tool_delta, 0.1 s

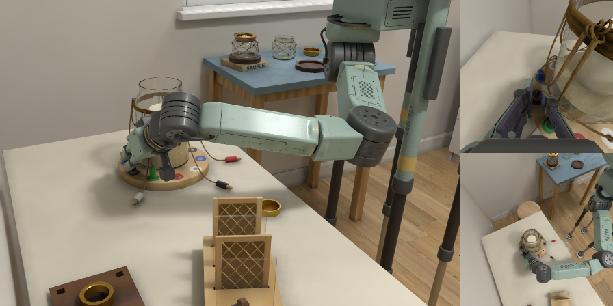R -199 465 913, -48 64 60, 79 2 61, 12. Base. Camera 522, 1 44 90, 100 -2 0

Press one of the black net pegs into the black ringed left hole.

R495500504498499502494 B500500500
